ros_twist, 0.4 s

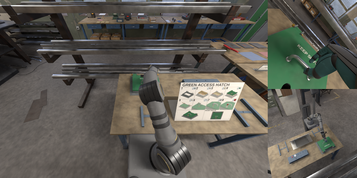R 637 36 108, 0 0 -100, 100 1 0, 10, tips 13 23 105, 13 56 105, 5 37 63. Base. Head 0 49. Camera 18 159 677, 66 0 -75, 0 -100 0

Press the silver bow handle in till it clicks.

twist: {linear: {x: 0.000, y: 0.001, z: -0.026}, angular: {x: 0.00, y: 0.00, z: 0.00}}
gripper: {position: 0.011}
thumb: {thumb_x: 0.000, thumb_y: 0.000, thumb_z: 0.000}
index: {index_x: 0.000, index_y: 0.000, index_z: 0.000}
middle: {middle_x: 0.000, middle_y: 0.000, middle_z: 0.000}
cmd_vel: {linear: {x: 0.000, y: 0.000}, angular: {z: 0.000}}
head: {pan: 0.00, tilt: 0.00}
